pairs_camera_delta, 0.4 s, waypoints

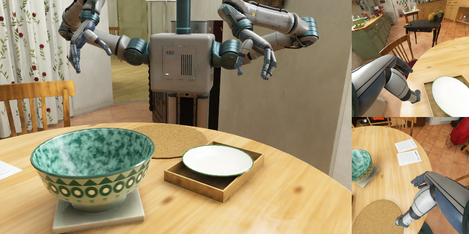R -270 -185 1016, 51 86 -3, -84 50 -20, 93, tips 15 -10 122, 21 103 119, 4 105 123, -13 105 119, -28 101 98. L 223 -129 903, -23 97 -9, -90 -18 39, 53, tips 15 -12 122, 21 -78 123, 4 -82 123, -12 -83 120, -28 -89 104. Camera 1146, 0 -95 -31

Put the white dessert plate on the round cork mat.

R: position x=+0 y=+0 z=+0 | L: position x=-19 y=+51 z=-9 rotation rx=-6.4 ry=+20.2 rz=-6.2 grip=-21 thumb thumb_x=+0 thumb_y=-9 thumb_z=+0 index index_x=+0 index_y=+11 index_z=+0 middle middle_x=+0 middle_y=+14 middle_z=+0 ring ring_x=+0 ring_y=+17 ring_z=+0 little little_x=+1 little_y=+10 little_z=+3
